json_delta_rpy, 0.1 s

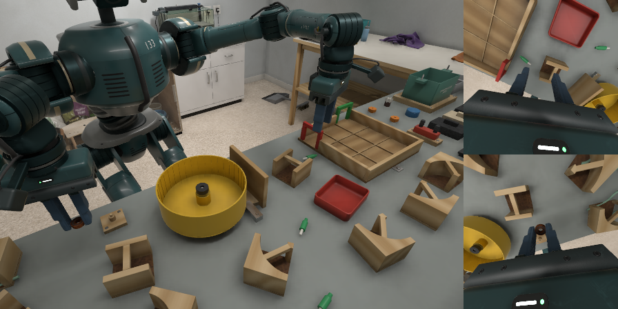R 439 -297 136, 0 0 -100, -37 -93 0, 20. L 579 245 159, 0 0 -100, 12 -99 0, 46. Base. Camera 832 -302 477, -59 55 -59, 69 72 -2

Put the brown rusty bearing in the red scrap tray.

{"right": {"grip": 0.11}, "base": {"forward": 13.9, "left": 14.8, "turn_left": 1.2}}
